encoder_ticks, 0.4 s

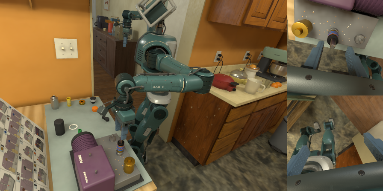R joints -1 123 35 136 -44 86 -125, 252 -243 346, 0 0 -100, 0 -100 0, 110. L joints 87 123 -89 110 91 -88 17, 184 588 172, 0 0 -100, 50 -87 0, 45. Torso joints 466. Base. Camera 157 1067 604, -8 -88 -47, -99 1 13
2041,3451,2444,3596,1546,3026,628,110,3040,3452,1037,3300,3083,1044,2238,45,466,0,0,2048

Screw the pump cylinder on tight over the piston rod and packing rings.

2043,3450,2445,3595,1547,3028,627,110,3038,3321,1063,3349,3086,1022,2418,56,465,0,0,2048
